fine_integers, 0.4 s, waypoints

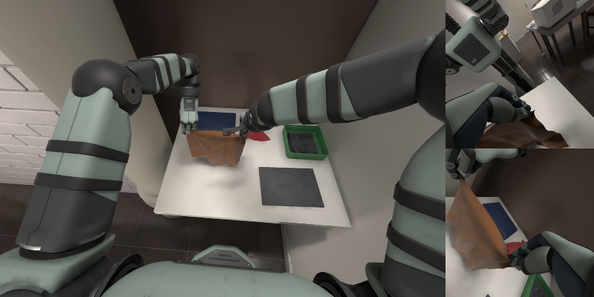R 512 -35 225, 0 0 -100, 99 16 0, 0, tips 12 34 105, 20 40 105, 5 40 105, -8 36 47. L 508 165 227, -4 17 -98, 97 24 0, 0, tips 12 -36 105, 20 -40 105, 6 -40 106, -8 -36 47. Base. Head 5 54. Camera 128 6 670, 58 5 -81, 8 -100 0
51165,-3538,22529,-20368,-23870,-12,0,1239,3441,10455,1964,3977,10481,530,4037,10522,-838,3604,4673,50828,16525,22707,-18495,-23628,-1656,0,1211,-3579,10526,2023,-3991,10486,552,-3967,10604,-846,-3618,4681,0,0,0,804,9488

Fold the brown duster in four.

48481,-3613,20391,-20227,-23990,-18,0,1675,6601,8701,1461,2442,9729,354,2594,9555,-836,3607,4665,48215,16476,20645,-18296,-23580,-2051,0,1729,-7012,8582,1460,-2586,9719,242,-2296,9411,-842,-3547,4729,-2,20,0,726,9488
